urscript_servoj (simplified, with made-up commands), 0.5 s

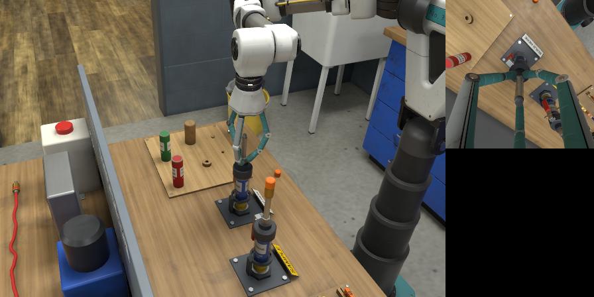R joints 74 43 -80 126 80 -96 -23, 469 -113 173, 0 0 -100, -23 97 0, 11, tips 0 -12 198, 10 6 199, -10 6 199. Torso joints 471. Base. Camera 842 607 804, -32 -73 -60, -92 38 2
servoj([1.2921, 0.7573, -1.3944, 2.1940, 1.3891, -1.6745, -0.3975])
rq_move(239)
set_thumb([0.000, -0.012, 0.198])
set_index([0.010, 0.006, 0.199])
set_middle([-0.010, 0.006, 0.199])
set_torso([0.471])
set_base([0.000, 0.000, 0.0000])

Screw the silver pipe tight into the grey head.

servoj([1.2305, 0.7448, -1.3240, 2.1907, 1.3696, -1.7254, 0.9161])
rq_move(234)
set_thumb([0.000, 0.007, 0.190])
set_index([-0.016, -0.008, 0.186])
set_middle([0.014, -0.010, 0.186])
